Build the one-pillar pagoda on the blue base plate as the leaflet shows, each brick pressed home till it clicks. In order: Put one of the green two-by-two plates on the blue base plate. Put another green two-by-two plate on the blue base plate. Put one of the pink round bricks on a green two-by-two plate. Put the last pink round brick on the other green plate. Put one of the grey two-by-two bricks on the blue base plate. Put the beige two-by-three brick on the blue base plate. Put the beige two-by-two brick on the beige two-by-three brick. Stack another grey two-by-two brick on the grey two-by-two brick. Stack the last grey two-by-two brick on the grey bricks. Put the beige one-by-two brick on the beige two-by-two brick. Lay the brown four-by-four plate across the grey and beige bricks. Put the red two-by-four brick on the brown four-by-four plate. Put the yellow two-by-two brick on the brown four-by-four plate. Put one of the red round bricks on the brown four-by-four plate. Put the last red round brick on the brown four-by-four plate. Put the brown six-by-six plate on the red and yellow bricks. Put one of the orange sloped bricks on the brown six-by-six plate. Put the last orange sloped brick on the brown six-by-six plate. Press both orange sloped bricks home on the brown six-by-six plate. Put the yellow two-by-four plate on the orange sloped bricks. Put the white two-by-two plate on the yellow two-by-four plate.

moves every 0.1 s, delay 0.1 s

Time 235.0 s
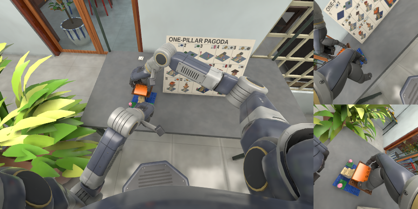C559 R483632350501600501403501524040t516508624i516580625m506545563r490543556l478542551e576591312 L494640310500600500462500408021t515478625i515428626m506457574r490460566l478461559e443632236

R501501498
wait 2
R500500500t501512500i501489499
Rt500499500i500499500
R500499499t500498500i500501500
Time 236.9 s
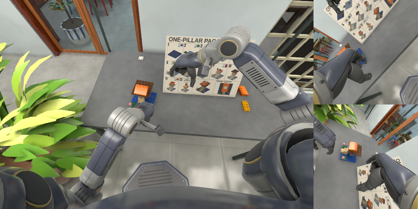C559 R532607342500600501420500560057t516498624i515596625m506543574r490540565l478539559e610587288 L493640310500600500462500408021t515478625i515428626m506457574r490460566l478461559e443632236

R561494501500515499500e518502461
R560496503499515500500e514502464
R560498505499515500500e510502468
R559500508500514500500e507501474
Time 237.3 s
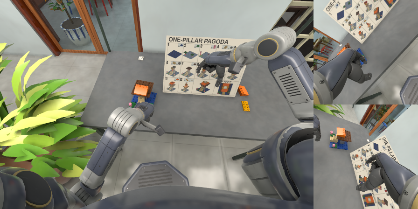C559 R559605343500600500436500577057t516498624i515596625m506543574r490540566l478539559e618588271 L493640311500600500462500408021t515478625i515428626m506457574r490460566l478461559e442632236

R559501511500514499500e505500480
R559503513500515499500e504499485
R559505516500515500500e503498490 Le500500501
R558507518500515500500e502498495
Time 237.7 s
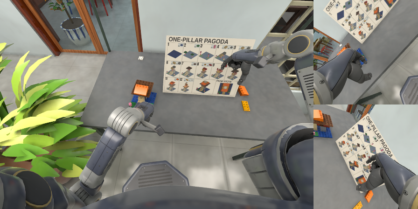C559 R585606349500600500454500589057t516498624i515596625m506543574r490540566l478539559e620588261 L493640311500600500462500408021t515478625i515428626m506457574r490460566l478461559e442632237

R557509520500515499500e501497501
R558511521500515499500e501496505
R557514523501515500500e500496509
R555518524501514500500e499496513
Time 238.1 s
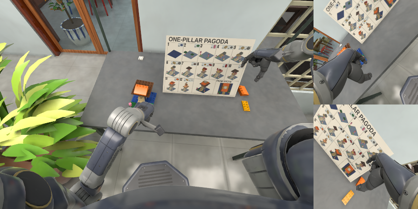C559 R611611358500600499476501597057t516498624i515596625m506543574r490540566l478539559e621587261 L493640311500600500462500408021t515478625i515428626m506457574r490460566l478461559e442632236

R546525520501512499500
R534531515501509499500
R517537508501505499500
R504540503
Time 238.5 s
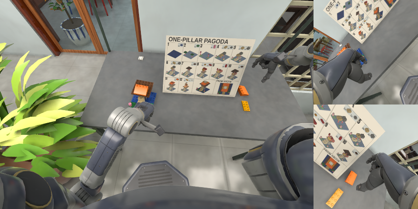C559 R630623366499600500491500600057t515498624i515596625m506544574r490540566l478539559e619587266 L493640310500600500462500408021t515478625i515428626m506457574r490460566l478461559e442632236

R498542500
R497541499e492515499
R498534499
R499526499
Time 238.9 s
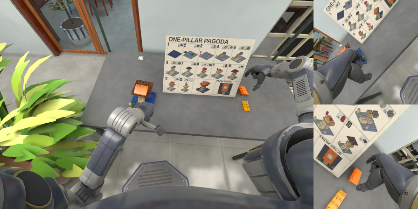C559 R630642366500600500492500600057t516498624i515596625m506543574r490540566l478539559e615595266 L493640310500600500462500408021t515478625i515428626m506457574r490460566l478461559e442632236

R499518499
R499510499
R499503499
R499500499
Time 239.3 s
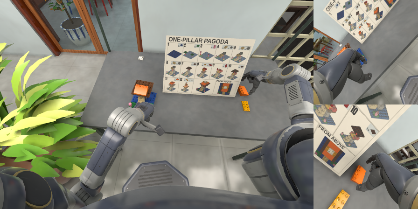C559 R630649366500600500492500600057t516498624i515596625m506543574r490540566l478539559e613598266 L493640310500600500462500408021t515478625i515428626m506457574r490460566l478461559e442632236

hold
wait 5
R499507499t500504500i500495500
R498514499t500505500i500494500
R498515499t499505500i499494500
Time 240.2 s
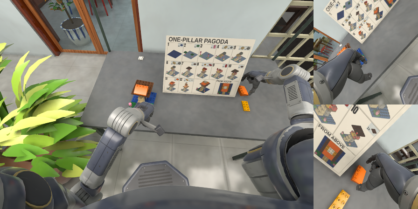C559 R630651366500600500492500600053t516500625i515593625m506543574r490540566l478539559e612600266 L493640310500600500462500408021t515478625i515428626m506457574r490460566l478461559e442632236

R499512499t499504500i499494500
R499508499t500504500i500494500
R499505499t500504500i500494500
Rt500504500i500495500
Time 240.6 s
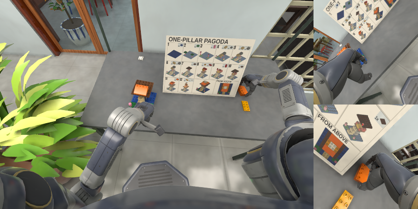C559 R630656366500600500492500600045t515504624i515586625m506543574r490540566l478539559e611601266 L493640310500600500462500408021t515478625i515428626m506457574r490460566l478461559e442632236

R499500499t500504500i500495500
Rt500501500i500498500
Rt500508500i501491500m500500499r500500499l501500499
Rt501517499i502483498m500500497r500500497l501501497
Rt501523498i502478497
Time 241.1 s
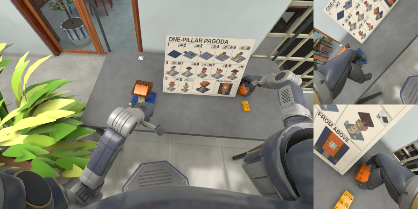C559 R630657366500600500492500600040t515507624i515582625m506544573r490540565l479539559e611602267 L493640310500600500462500408021t515478625i515428626m506457574r490460566l478461559e442632236

Rm500500497r500500497l501500497
Rt502524497i502477496m500500497r500500497l500500498
Rm500500497l500500498
Rm500500497r500500497l500501498
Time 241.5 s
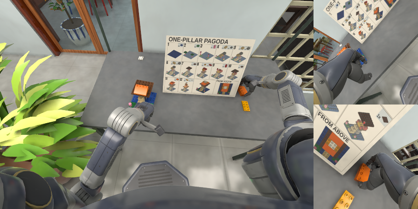C559 R630657366500600500492500600039t515508624i515581625m506544569r490540561l479540555e611602267 L493640310500600500462500408021t515478625i515428626m506457574r490460566l478461559e442632236

hold
Rm500500497r500501497l500501498
R499498499
R499493499m500500497l500501498
R500486499m500501498r499501499
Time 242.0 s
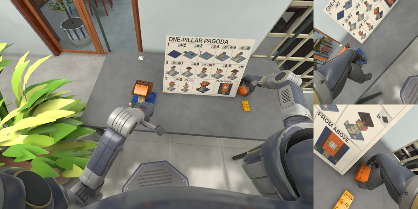C559 R630657366500600500492500600039t516508624i515581625m506544565r490541558l479541552e611602267 L493640310500600500462500408021t515478625i515428626m506457574r490460566l478461559e442632236

R500477499
R499469499e509487499
R499461499t500523497m500501499r500501499e512483499
R499456499
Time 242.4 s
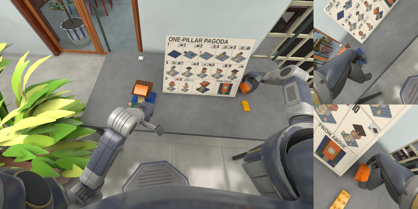C559 R630648366500600500492500600039t516508624i515581625m506545563r490542557l478542551e613599266 L493640310500600500462500408021t515478625i515428626m506457574r490460566l478461559e443632236

R499454499
R497453499499499500500
R485453499500496500500e509480503
R470454498500493500500e508482503
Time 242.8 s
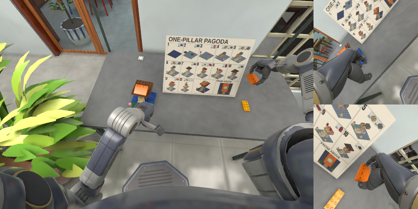C559 R629629366500600500491500600040t515508624i515581625m506545563r490542556l478542551e618591266 L493640310500600500462500408021t515478625i515428626m506457574r490460566l478461559e442632236

R456457497500490500500e505486506
R445461497500487500500e503488508
R440471497500485500500e500492511
R439483496499485501500e498495513
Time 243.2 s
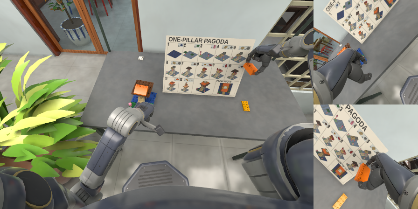C559 R612610366501600501477500597040t515508624i515581625m506545563r490542556l478542551e620584268 L493640310500600500462500408021t515478625i515428626m506457574r490460566l478461559e442632236

R440491497500485501500e496499514
R440496497500485500500t502523497r500501500e494502516
R440499496500485500500e492502518
R440499496500485501500e491501520
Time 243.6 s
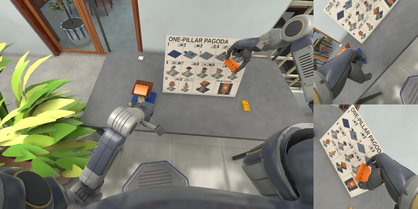C559 R586605364501600500456500590040t515508624i515581625m506545563r490542556l478542551e619583274 L493640310500600500462500408021t515478625i515428626m506457574r490460566l478461559e442632236

R440499497500485501500e489500523
R440499497500485500500e487500526
R440499497500486500500e485498528
R440500496500486500500e482498529
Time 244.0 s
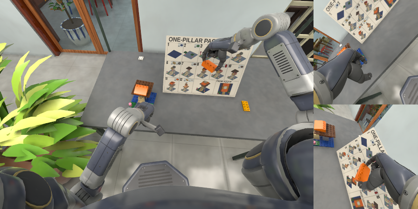C559 R560605363500600500436500577040t515508624i515581625m506545563r490543556l478542551e614583283 L493640310500600500462500408021t515478625i515428626m506457574r490460566l478461559e442632236

R440499496500485500500e480498529
R440500497500485501500e477496530
R440502497500485501500e474497530
R440507496500485500500e470499529
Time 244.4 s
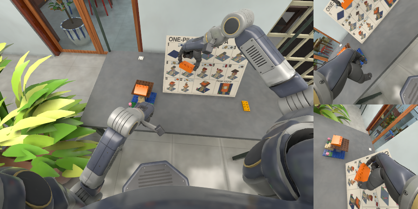C559 R534606362500600500421500561040t515508624i515581625m506545563r490543556l478542551e606582296 L493640310500600500462500408021t515478625i515428626m506457574r490460566l478461559e443632236

R441516497501486500500e467504526
R441526497501486501500e464508522
R440534496500485501500e461512519
R442538496500486500500e458513517
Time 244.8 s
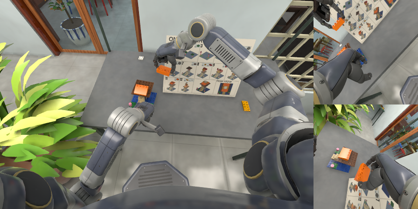C559 R508613361500600500409500542040t515508624i515581625m506545563r490543556l478542551e592583308 L493640310500600500462500408021t515478625i515428626m506457574r490460566l478461559e443632236

R452535497501488500500e463512512
R465528498501491501500e472509507
R482518498
R495510498
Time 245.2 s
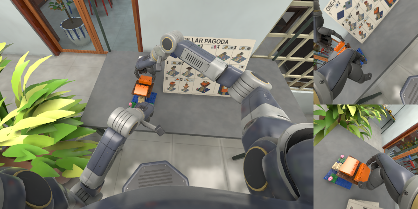C559 R487628360500600500403500525040t515508624i515581625m506545563r490543556l478542551e576587314 L494640310500600500462500408021t515478625i515428626m506457574r490460566l478461559e443632236

R500504499
R501501500500500500500
hold
hold
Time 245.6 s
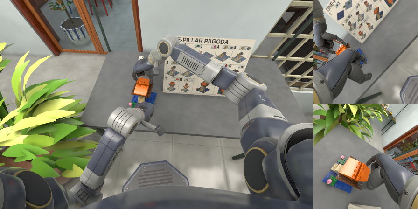C559 R485631360500600500403500524040t515508624i515581625m506545563r490543556l478542551e575589314 L494640310500600500462500408021t515478625i515428626m506457574r490460566l478461559e443632236

hold
hold
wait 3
R500501497
R500503496
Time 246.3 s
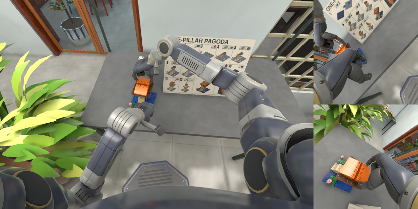C559 R485630360500600500403500524040t515508624i515581625m506545563r490543556l478542551e575589313 L494640310500600500462500408021t515478625i515428626m506457574r490460566l478461559e443632236

R500502496500500501500
R500501498
R500500499500500500500
R501500499
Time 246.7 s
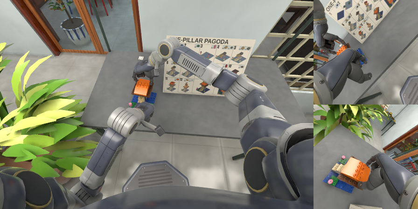C559 R485632359499600500403499524040t515508624i515581625m506545563r490543556l478542551e575590313 L494640310500600500462500408021t515478625i515428626m506457574r490460566l478461559e443632236

R500500499
hold
R498500499
hold
hold
